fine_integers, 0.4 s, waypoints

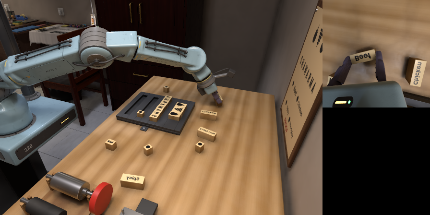R 787 352 34, 54 18 -82, 33 -94 0, 58. Base. Camera 843 -388 449, -32 78 -54, 93 37 -1
78699,35154,3382,-28696,-4892,-8951,5776,0,0,0

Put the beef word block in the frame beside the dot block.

76010,35230,7802,-29324,-2928,-9140,4939,-7,1,0
